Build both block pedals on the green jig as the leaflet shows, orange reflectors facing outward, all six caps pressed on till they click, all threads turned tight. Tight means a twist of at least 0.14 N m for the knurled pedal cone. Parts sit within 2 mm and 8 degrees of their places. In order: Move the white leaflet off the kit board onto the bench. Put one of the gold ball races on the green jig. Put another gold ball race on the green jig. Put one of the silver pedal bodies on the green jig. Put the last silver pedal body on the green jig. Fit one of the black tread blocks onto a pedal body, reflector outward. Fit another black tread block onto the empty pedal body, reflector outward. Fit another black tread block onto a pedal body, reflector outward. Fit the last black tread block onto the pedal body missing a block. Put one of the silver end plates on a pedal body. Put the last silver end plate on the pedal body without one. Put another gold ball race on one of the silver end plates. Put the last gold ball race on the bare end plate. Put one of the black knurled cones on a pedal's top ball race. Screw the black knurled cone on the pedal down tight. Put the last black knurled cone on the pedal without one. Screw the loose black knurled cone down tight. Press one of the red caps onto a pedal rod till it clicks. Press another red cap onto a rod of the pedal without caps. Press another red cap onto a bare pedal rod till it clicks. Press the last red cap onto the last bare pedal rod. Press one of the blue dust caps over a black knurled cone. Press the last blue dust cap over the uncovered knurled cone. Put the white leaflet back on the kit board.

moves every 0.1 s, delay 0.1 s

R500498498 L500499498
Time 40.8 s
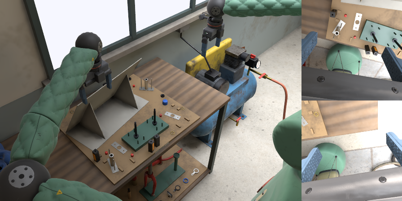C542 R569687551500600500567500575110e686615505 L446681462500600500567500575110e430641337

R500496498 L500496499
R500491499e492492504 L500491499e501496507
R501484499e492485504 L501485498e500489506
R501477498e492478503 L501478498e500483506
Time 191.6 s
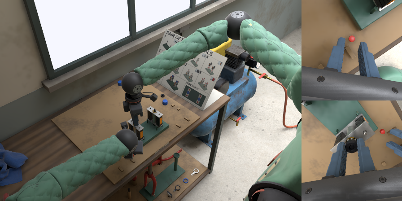C542 R480730473500600499523499403019e590640525 L476751448501589546600500498024e421654319

R501499500501555500500e496504499
R501499500501555500500e494503498
R501499500500556500500
R501499501500556500500e495502498
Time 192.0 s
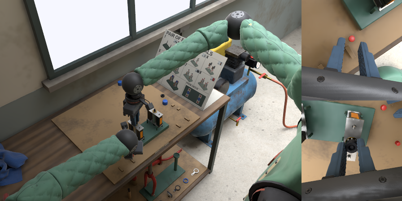C542 R480730472500600499449499414019e590640525 L476751448501589546600500498024e421654319

R501499501501555500500
R501499501501556500500
R501499501500556500500e496503499
R501499501500556500500
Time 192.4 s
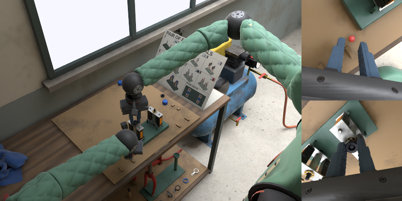C542 R480730472499600500402499479019e590640525 L476750448501589546600500498024e421654319

R501499501501556500500e494502498
R501499501501555500500
R501499501500556500500e494503498
R502499501500556500500
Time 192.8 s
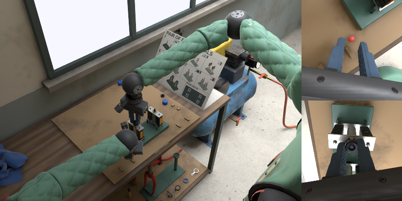C542 R479730472499600500418499557019e590639525 L476751448501589546600500498024e421654319

R502499501500554500500e494504498
R502499501500556499500
R502499501500557499500e494503498
R502499500500556500500
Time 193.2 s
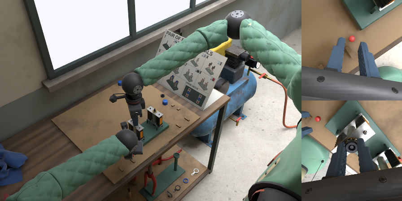C542 R479730473500600500486500599019e590639525 L476751448501589546600500498024e421654319

R502499500500556500500e494504498
R502499500500555500500
R502499500500556500500e494504498
R502499500500556500500
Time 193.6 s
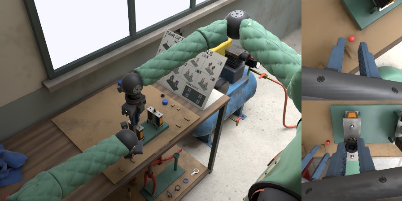C542 R479730473500600500563500578019e589639525 L476750448501589546600500498024e421654319

R502499500500555500500e494505498
R502499500500555499500
R502499500500554499500e494504498
R501499500500555500500
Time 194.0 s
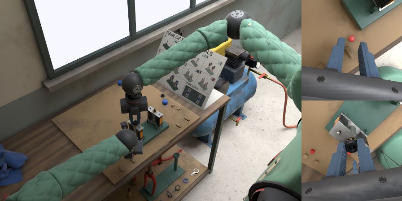C542 R480730473500600500600500506019e590639525 L476751448501589546600500498024e421654319

R501499500500555500500e495501498
R501499500500543500500
R501499500501522500500
hold
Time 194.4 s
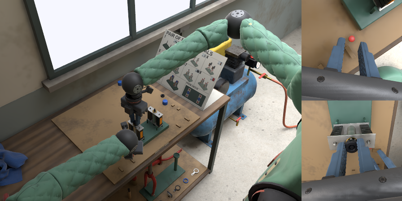C542 R480730473500600499577499436019e590639525 L476751448501589546600500498024e421654319

hold
R501499500500500500510
R501499500500500500509
hold
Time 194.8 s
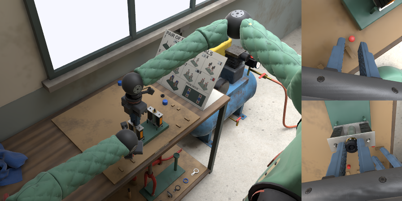C542 R480730473500600499573500432019e590639525 L476751448501589546600500498024e421654319

hold
R501498499500496500500
R501498499500477500500
R501499500500457500500e496504499
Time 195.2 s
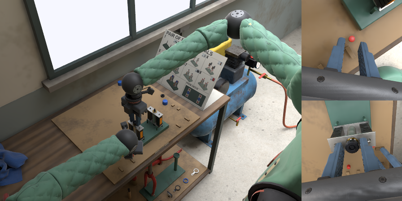C542 R480730473500600499575499434028e590639525 L476751448501589546600500498024e421654319

R501499500500446500500
R501498500500444500500e496503499
R502499499500444500500
R501499499500445500500e496504499
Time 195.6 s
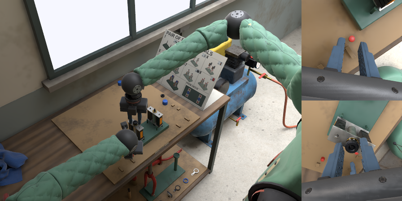C542 R480730473501600500600499499028e589639525 L476751448501589546600500498024e421654319

R501499499500444500500
R501498500500445500500e494504498
R501499500500445500500
R501498500500445500500e496505499
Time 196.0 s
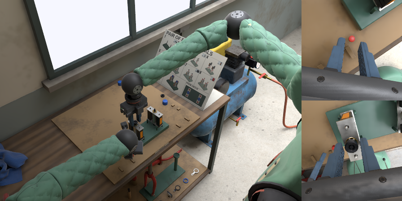C542 R480730473501600500560499580028e589639525 L476751448501589546600500498024e421654319

R501499500500445500500e496505499
R501498500500444500500e497502499
R501499499500444500500 Le501498507
R501498499500446500500
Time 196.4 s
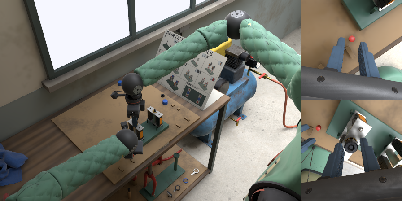C542 R480730473500600501493499600028e589639525 L476751448501589546600500498024e421654319

R501498500500445500500
R501500500500444500500e496508499
R500498500500444500500e497502499
R501498499500444500500
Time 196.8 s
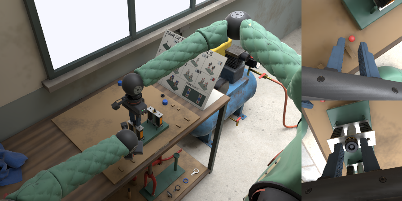C542 R480730473500600500422500563028e590640525 L476751448501589546600500498024e421653319

R501499499500445500500e496506499
R501498500500444500500e496503499
R501498500500445500500
R501499499500445500500e496506499
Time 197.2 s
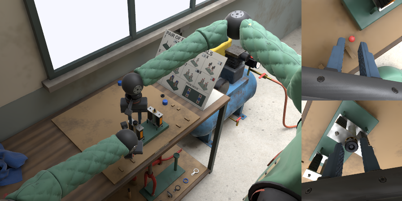C542 R480730473500600500401500485028e590639525 L476750448501589546600500498024e421653319

R501499499499446500500e496505499
R501498500499446501500
R501499500500445501500e497504499
R501499499500445500500
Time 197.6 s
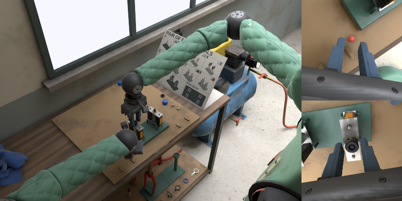C542 R480730473500600499443499418028e590640525 L476751448501589546600500498024e421653320

R501498499500444500500e494504498
R501498500500449500500
R501498500500467500500
R501499499500488500500
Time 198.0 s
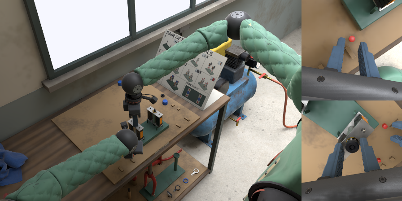C542 R480730473500600500520500402028e590640525 L476750448501589546600500498024e421653319

hold
R501499499500500500472
hold
R501498500
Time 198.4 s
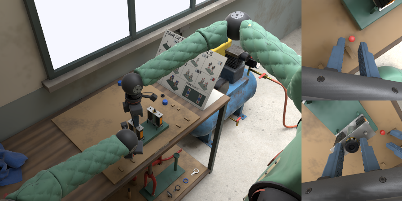C542 R480730473500600500530499405024e590640525 L476751448501589546600500498024e421653319

hold
R501498500500504501500e497501499
R501498500500523501500e497501499
R501498500500544500500
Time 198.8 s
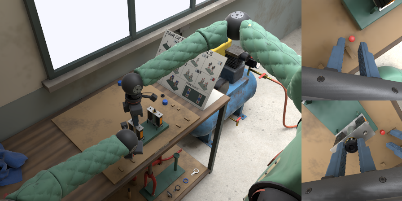C542 R480730473500600499528499404021e590640525 L476751448501589546600500498024e421653319

R501498500500554500500e496504499
R501498500500555500500
R501498500500555500500e494503498
R501498500500555500500
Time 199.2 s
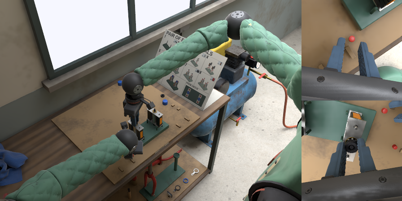C542 R480730473500600499449499414021e590640525 L476751448501589546600500498024e421653319

R501498500500556500500e495501498
R501498500500557500500
R501499500500556500500
R501499500500555500500e496503499
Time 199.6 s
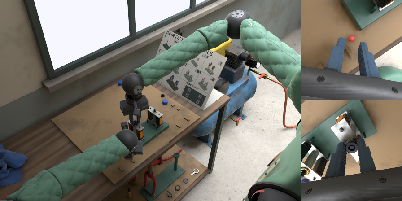C542 R480730473499600500405499469021e590639525 L476751447501589546600500498024e421653319

R501499501500555500500
R501499500500556499500e493502498
R501499501500556499500
R501499500500555500500
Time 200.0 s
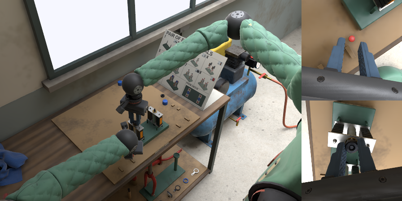C542 R480730473500600500413500549021e590639525 L476751447501589546600500498024e421653319

R501499501500555500500e495503498
R501499501500556500500
R501499500501555500500
R501499500501555500500e496503499
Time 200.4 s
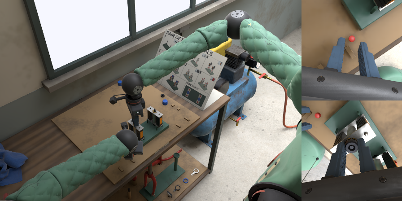C542 R480730473500600500477500597021e590639525 L476751447501589546600500498024e421653319

R501499500500556500500
R501499500500556500500e496503499
R502499500500554500500
R501499500500556500500e496504499
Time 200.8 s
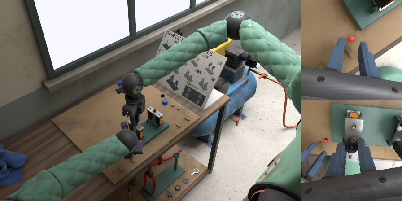C542 R480731473500600500555500584021e589639525 L476751448501589546600500498024e421653319

R501499500500555500500
R501499500500555500500e494503498
R501499500500556500500
R501499500501556500500e497503499
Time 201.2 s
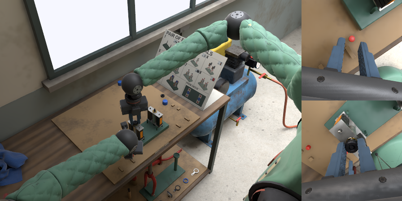C542 R480731473500600499599500516021e589639525 L476751448501589546600500498024e421653319

R501499500501555500500
R501499500500551499500e494503498
R501499500500533500500
R501499500500513500500
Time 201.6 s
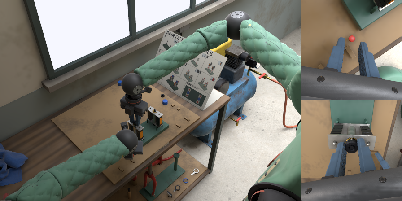C542 R480731473500600499581499441021e589639525 L476751448501589546600500498024e421653319

hold
hold
R501499500500499500510
R501499500500499500508
hold
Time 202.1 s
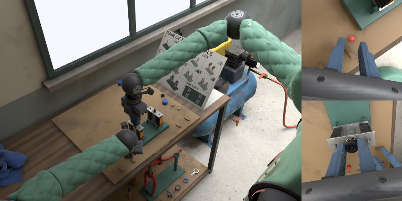C542 R480731473500600499573499432020e589639525 L476751448501589546600500498024e421653319

hold
R502498499500496500500
R502498499500477500500
R501498500500457500500e496505499
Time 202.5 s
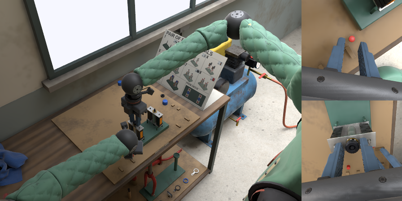C542 R480731473501600499575499434028e590639525 L476751448501589546600500498024e421653319

R501499500500446500500e494502498
R501498500500444501500
R501499499500444500500e496505499
R501499499500446500500
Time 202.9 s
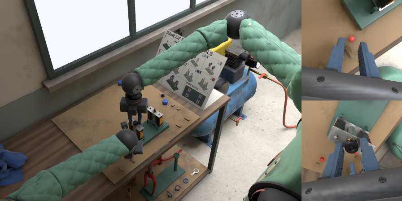C542 R480730473500600500600500500028e590639525 L476751448501589546600500498024e421653319

R500498499500445500500e494502498
R501499500500444500500
R501498500500445500500e496505499
R502499500500445500500
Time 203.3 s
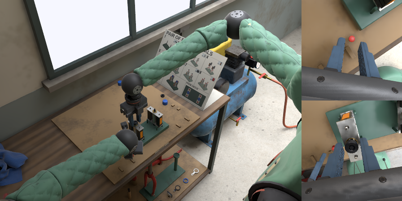C542 R479730473500600500568499573028e589639525 L476751448501589546600500498024e421653319

R501498500500445500500e497502499
R501499500500445500500
R500498500500445500500e496504499
R501499499500445500500
